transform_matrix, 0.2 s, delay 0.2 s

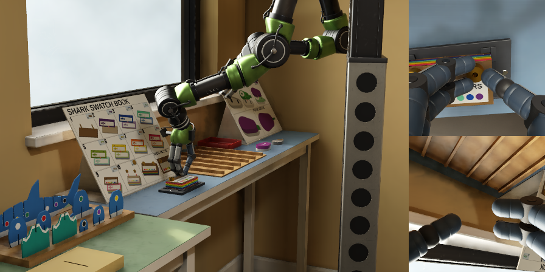R 382 -132 1002, 50 15 -85, -39 92 -7, 27, tips 0 -22 129, 12 21 130, -12 22 130. L 437 255 808, 1 1 -100, -46 -89 -1, 6, tips 0 13 145, 12 -10 147, -12 -10 146. Base. Camera -15 2164 1270, 19 -97 -18, -98 -20 0
right matrix: -0.770 -0.394 0.501 0.382 -0.369 0.917 0.154 -0.132 -0.520 -0.066 -0.851 1.002; gripper: 0.027; thumb: 0.000 -0.022 0.129; index: 0.012 0.021 0.130; middle: -0.012 0.022 0.130
left matrix: 0.890 -0.456 0.012 0.437 -0.456 -0.890 0.007 0.255 0.008 -0.012 -1.000 0.808; gripper: 0.006; thumb: 0.000 0.013 0.145; index: 0.012 -0.010 0.147; middle: -0.012 -0.010 0.146
base: 0.000 0.000 0.000

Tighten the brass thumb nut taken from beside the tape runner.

right matrix: -0.770 -0.394 0.502 0.382 -0.369 0.917 0.155 -0.132 -0.521 -0.066 -0.851 1.002; thumb: 0.000 -0.023 0.129; index: 0.012 0.022 0.130
left matrix: 0.125 -0.992 0.003 0.435 -0.992 -0.125 -0.005 0.257 0.005 -0.002 -1.000 0.808; gripper: 0.000; thumb: 0.000 0.004 0.141; index: 0.012 -0.003 0.144; middle: -0.012 -0.004 0.143
